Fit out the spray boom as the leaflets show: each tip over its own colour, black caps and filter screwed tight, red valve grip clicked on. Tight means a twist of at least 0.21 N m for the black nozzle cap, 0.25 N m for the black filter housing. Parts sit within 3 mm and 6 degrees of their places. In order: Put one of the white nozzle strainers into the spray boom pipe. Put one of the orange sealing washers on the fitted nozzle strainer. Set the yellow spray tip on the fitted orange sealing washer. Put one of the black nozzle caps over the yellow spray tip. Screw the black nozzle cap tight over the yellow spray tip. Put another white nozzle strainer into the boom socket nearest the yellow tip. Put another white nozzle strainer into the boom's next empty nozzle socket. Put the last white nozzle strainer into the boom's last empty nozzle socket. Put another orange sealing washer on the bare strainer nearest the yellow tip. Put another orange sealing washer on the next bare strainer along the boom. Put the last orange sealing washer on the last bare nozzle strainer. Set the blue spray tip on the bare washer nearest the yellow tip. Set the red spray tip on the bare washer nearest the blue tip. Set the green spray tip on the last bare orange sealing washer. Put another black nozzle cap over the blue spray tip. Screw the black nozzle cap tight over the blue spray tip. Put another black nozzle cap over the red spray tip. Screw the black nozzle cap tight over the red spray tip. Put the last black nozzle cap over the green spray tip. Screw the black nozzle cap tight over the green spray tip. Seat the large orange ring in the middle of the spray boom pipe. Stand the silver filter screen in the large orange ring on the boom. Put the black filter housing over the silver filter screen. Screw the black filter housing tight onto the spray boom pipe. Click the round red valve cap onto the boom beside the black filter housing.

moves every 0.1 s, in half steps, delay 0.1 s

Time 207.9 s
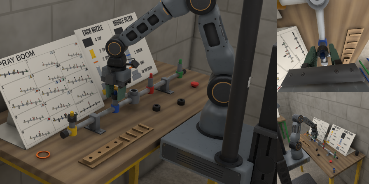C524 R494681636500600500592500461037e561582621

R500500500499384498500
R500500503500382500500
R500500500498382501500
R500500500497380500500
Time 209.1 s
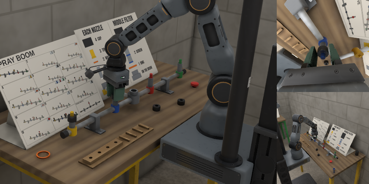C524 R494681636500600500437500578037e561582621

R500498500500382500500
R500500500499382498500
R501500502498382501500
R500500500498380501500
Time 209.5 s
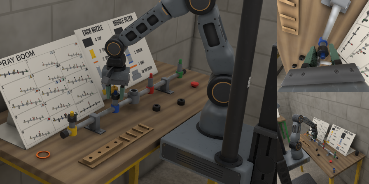C524 R494681636500600500400500500037e561582621

R500500500500384500500
R500500500500382500500
R500500500499390498500
R500500500499432498500
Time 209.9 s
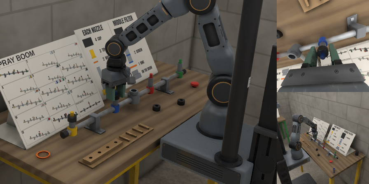C524 R494681636500600500436500423037e561582621

R500500500500474500500
hold
hold
hold
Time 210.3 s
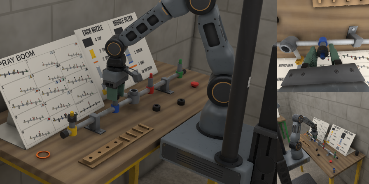C524 R494681636500600500453500412037e561582621

hold
hold
R500502500
hold
hold
hold
R500500500500500500463
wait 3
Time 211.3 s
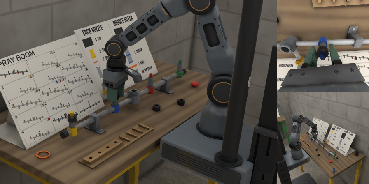C524 R494681636500600500453500412037e561582621

hold
hold
hold
hold
R500500500500550500500
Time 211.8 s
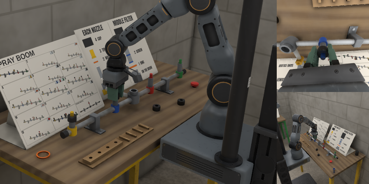C524 R494681636500600500453500412029e561582621

R500500500500598500500
R500500500501616502500
R500500500501616502500
R500500500503618500500
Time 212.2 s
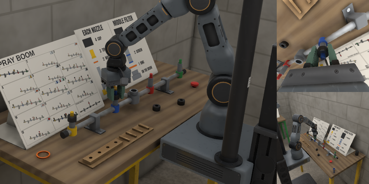C524 R494681636500600500408500461029e561582621

R500500500502620499500
R500500500502616499500
R500498500502618499500
R500498500502620499500
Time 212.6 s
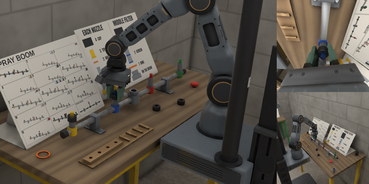C524 R494681636500600500411500547029e561582621

R500498500502620499500
R500498500502618499500
R500498500502618499500
R500498500502618499500
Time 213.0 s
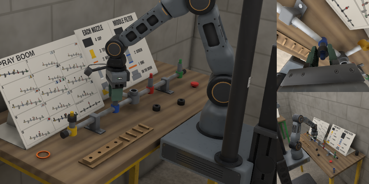C524 R494681636500600499481501598029e561582621

R500498500502616499500
R500498500502618499500
R500498500502620499500
R500498500502620499500
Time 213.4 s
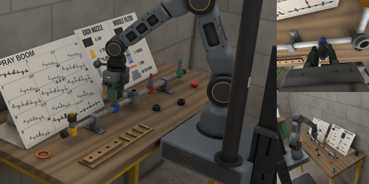C524 R494681636499600499564501577029e561582621

R500498500503616497500
R500498500503618497500
R500498500502618499500
R500498500502620499500
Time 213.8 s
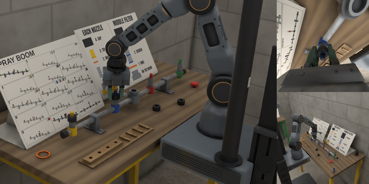C524 R494681636499600500600501500029e561582621

R500498500502618499500
R500498500502620499500
R500498500500612497500
R500498500500570497500
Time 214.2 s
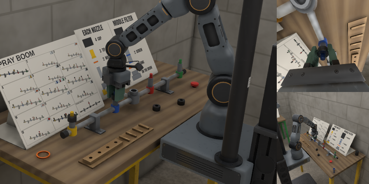C524 R494681636500600500564500423029e561582621

R500498500500526500500
hold
hold
hold
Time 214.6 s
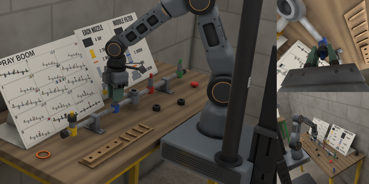C524 R494681636500600500548500412028e561582621

hold
R500498500500504500510
R500498500500504500509
hold
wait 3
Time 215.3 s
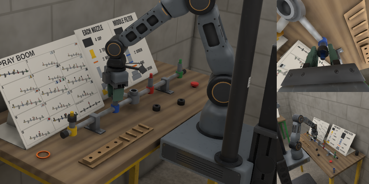C524 R494681636500600500547500412036e561582621

hold
hold
R500476500500500500511
R504452502500496500500
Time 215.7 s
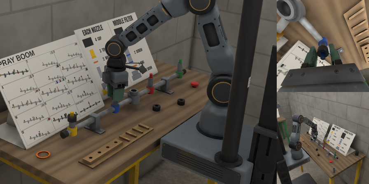C524 R494681636500600500546500411037e561582621

R514450507500484500500
R523462515500468500500
R528478518499452498500
R534492518499442498500
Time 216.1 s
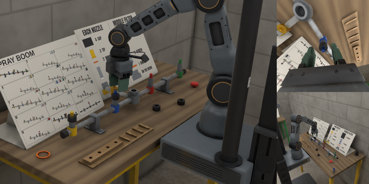C524 R497671638500600500561500420048e568580620

R535498520500438500500
R538500523500436500500
R541502523500436500500
R541504523500436500500
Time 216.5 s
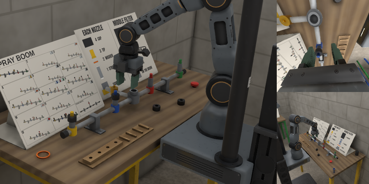C524 R505671643500600500590500456048e574578619

R542506522500434500500
R540510521499436498500
R540516521499436498500
R537520521500436500500
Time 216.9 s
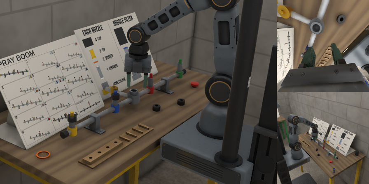C524 R514673648500600500600500503048e579578619

R535524520500434500500
R535526520500436500500
R537532521500436500500
R538534520500436500500
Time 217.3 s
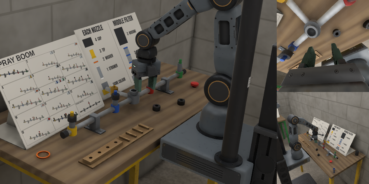C524 R522678652500600500587501550048e581577619

R538536520500436500500
R540536521500436500500
R533532517500438500500
R525530513502446499500
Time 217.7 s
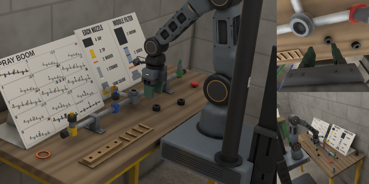C524 R530686657500600499554501584048e580578620

R518536508502466499500
R514542507
R508530503
hold
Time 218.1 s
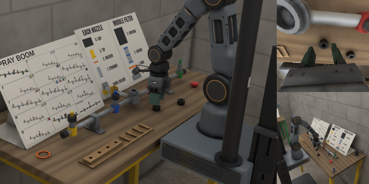C524 R534694658500600500536500593048e576579624

R500500500
hold
hold
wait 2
R500516503
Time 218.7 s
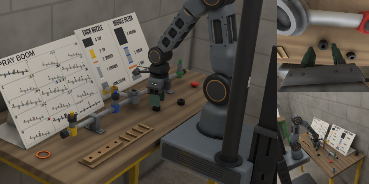C524 R534695658500600500536500593048e575579625

R500530503
R500536503
R501532502
R501520502
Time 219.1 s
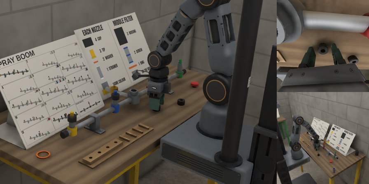C524 R534700659500600500536500593048e571580629

R500506500
hold
hold
hold
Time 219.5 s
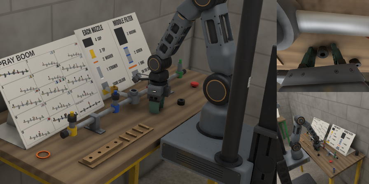C524 R534702659500600500536500593048e569581630

R500500500500500500460
R500500500500500500460
R500500500500500500460
hold
R500500500500500500461
hold
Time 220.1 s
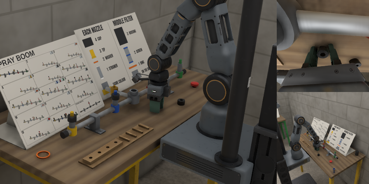C524 R534702659500600500536500593030e569581630

hold
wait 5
R500478500
R500452503
R498432510
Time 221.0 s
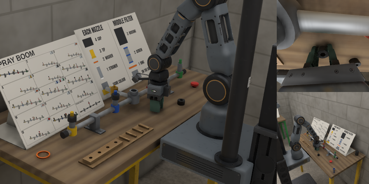C524 R534701659500600500536500593029e570580629

R494424518
R491420529500508500500
R490420538500516500500
R488420547499518498500
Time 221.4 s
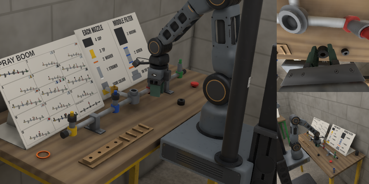C524 R533685663500600500538500592029e580578622

R486424554499520498500
R481444567500522500500
R480468575500524500500
R483500560500518500500
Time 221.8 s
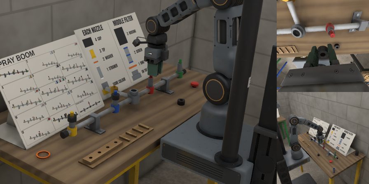C524 R530669674500600500551500586029e581578622

R490520538502510499500
R496518517
hold
hold
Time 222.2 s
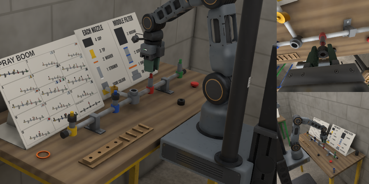C524 R527670683501600500559500581029e576579628

hold
hold
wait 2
R500508500
R499518498
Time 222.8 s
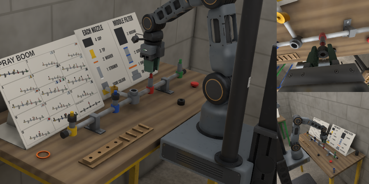C524 R528671683500600500559500581029e576579628

R499524498
R500526500
R500526500
R500524500
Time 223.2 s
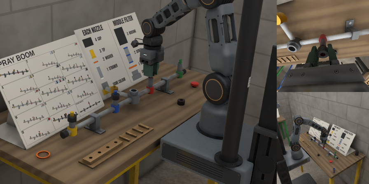C524 R527676683501600500559500581029e574580630

R500516500
hold
hold
R500510500498454501500
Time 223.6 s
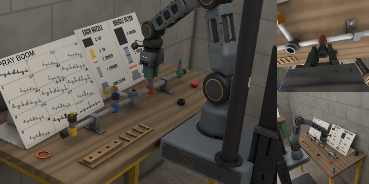C524 R527678683501600500559499581029e573580631

R500510500498408501500
R500510500498390501500
R499508498498394501500
R500500500500434500500
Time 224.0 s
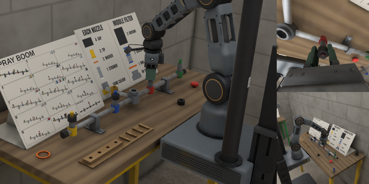C524 R528679683500600500499500600029e573580631

R498498501500476500500
hold
hold
R499504498
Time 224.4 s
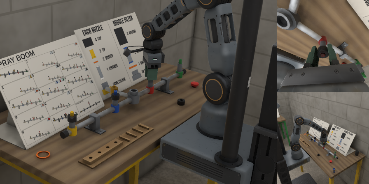C524 R528679683500600500479500598029e573580632

R499508498
R500510500
R500510500500508500500
R497506500500548500500
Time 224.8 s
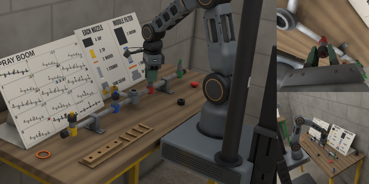C524 R528680683500600500480500598029e572581632

R497506500500592500500
R497506500500614500500
R498506501502618499500
R498506501502620499500
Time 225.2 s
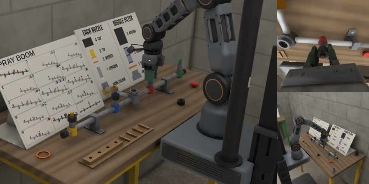C524 R528680683500600500544500590029e572581632

R498506501502620499500
R498506501502618499500
R498506501502618499500
R498506501502618499500
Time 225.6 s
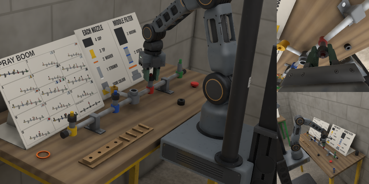C524 R528680683499600500597501523029e572581632

R498506501500618497500
R498506501500618497500
R501506502500620497500
R501506502500620497500
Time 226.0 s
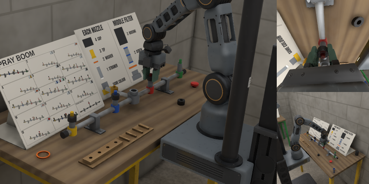C524 R528680683499600500580501440029e573581632

R500506500500618497500
R500506500500620497500
R500506500500620497500
R500506500500620497500
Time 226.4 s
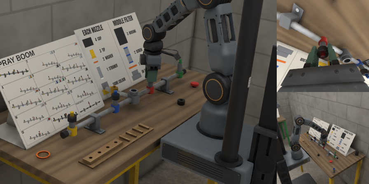C524 R527680683499600500505501400029e573580632

R500506500499610498500
R500506500499568498500
R500504500499526498500
R500504500499506498500
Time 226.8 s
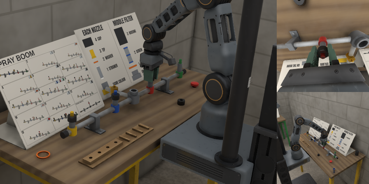C524 R528680683499600501446500416029e572581632

hold
hold
R500504500499500498510
R500504500499500498508
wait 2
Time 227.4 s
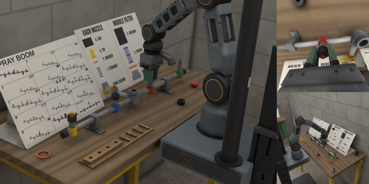C524 R528680683500600500445500417029e572581632

hold
hold
R502500499500492500500
R500500500500452500500
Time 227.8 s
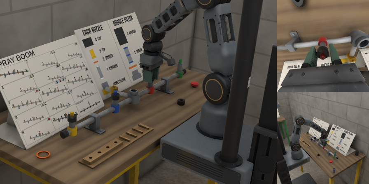C524 R528681683500600500445500417037e572581633

R500500500500408500500
R500500500498386501500
R501500502498382501500
R501500502498382501500
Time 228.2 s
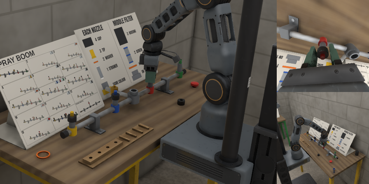C524 R527681683500600500499500400037e572581632

R500500500500380500500
R500500500500382500500
R500500500500384500500
R500500500497384500500
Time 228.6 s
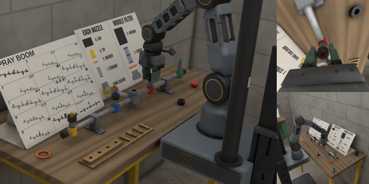C524 R528681683500600500577500437037e572581632

R500500500497382500500
R498500501498382501500
R498500501500382500500
R500500500500380500500
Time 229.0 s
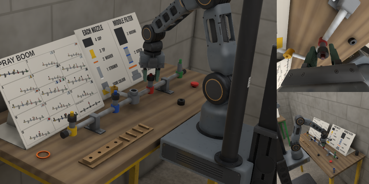C524 R528681683500600500598500519037e572581633

R500500500498380501500
R500498500498382501500
R500498500498382501500
R499500498500382500500
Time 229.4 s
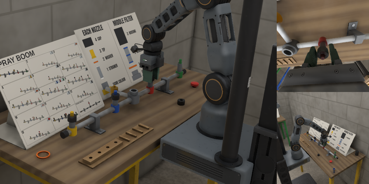C524 R528681683500600500547500588037e572581633

R500500500500382500500
R500500500500380500500
R500500500498384501500
R500500500498384501500
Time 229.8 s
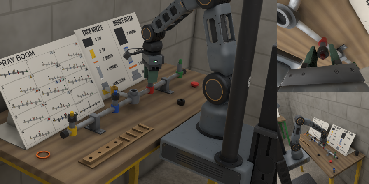C524 R527681683500600500461500592037e572581632

R500500500500382500500
R500500500500382500500
R502500499498380501500
R500500500498382501500
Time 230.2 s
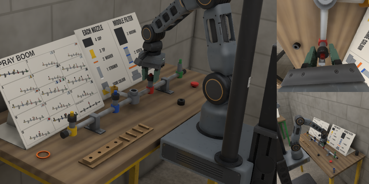C524 R527681683500600500404500529037e572581632

R500500500500392500500
R500500500500432500500
R500500500500474500500
hold
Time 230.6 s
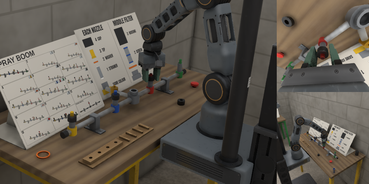C524 R527681683500600500410500457037e572581632

hold
R500500500500500500463
hold
hold
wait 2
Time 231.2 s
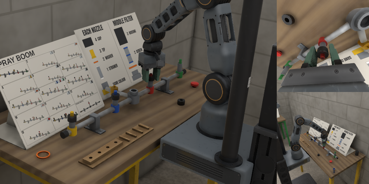C524 R527681683500600500411500455035e572581632

hold
hold
hold
R500500500500550500500
R500500500500598500500
